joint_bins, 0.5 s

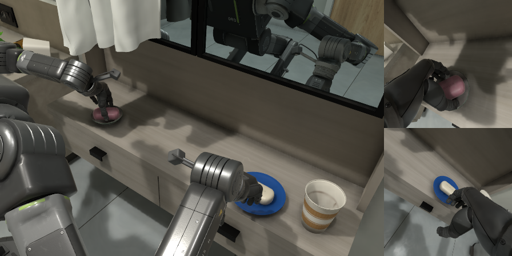R joints -13 54 52 129 66 -74 9, 423 -456 100, 0 0 -100, 100 0 0, 66, tips 15 6 124, 21 87 125, 4 87 125, -13 87 121, -27 90 109. L joints 93 32 -83 116 32 -104 120, 573 112 42, 11 -14 -99, -76 -65 1, 67, tips 15 -5 124, 20 -87 126, 4 -87 126, -13 -89 122, -27 -90 109. Torso joints 30. Camera -18 -652 688, 65 45 -61, 59 -81 2

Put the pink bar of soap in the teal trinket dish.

128 128 128 128 128 128 128 175 128 128 128 128 128 128 128 128 128 128 128 128 128 128 128 128 125 141 175 139 123 147 176 128 127 129 128 128 128 128 128 128 128 130 128 128 128 128 128
